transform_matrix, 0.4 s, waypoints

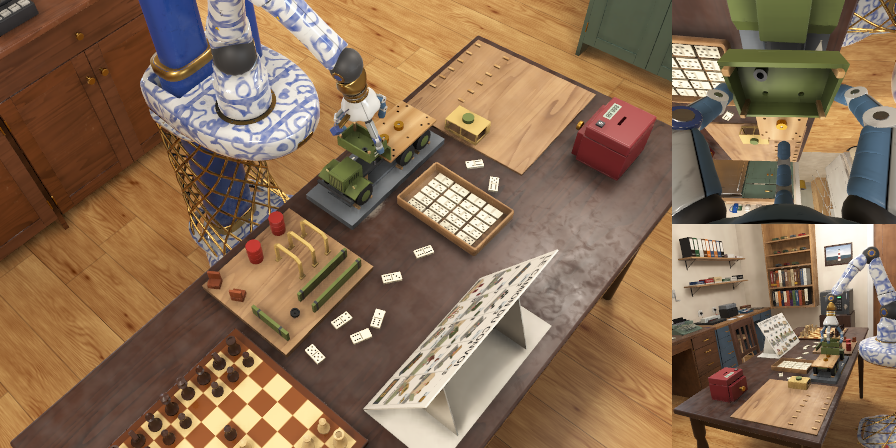R 386 109 177, 2 26 -97, -87 48 11, 104, tips 0 -67 146, 56 33 146, -42 24 147. Base. Camera 1156 -804 1398, -42 42 -80, 76 65 -6
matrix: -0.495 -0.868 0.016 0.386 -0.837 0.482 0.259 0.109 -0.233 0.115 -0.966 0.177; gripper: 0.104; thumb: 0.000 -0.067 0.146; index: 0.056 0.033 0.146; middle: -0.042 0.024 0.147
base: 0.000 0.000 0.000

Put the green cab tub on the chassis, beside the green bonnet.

matrix: -0.500 -0.866 0.013 0.386 -0.835 0.486 0.259 0.110 -0.231 0.119 -0.966 0.171; gripper: 0.089; thumb: -0.001 -0.055 0.147; index: 0.046 0.019 0.147; middle: -0.041 0.024 0.147
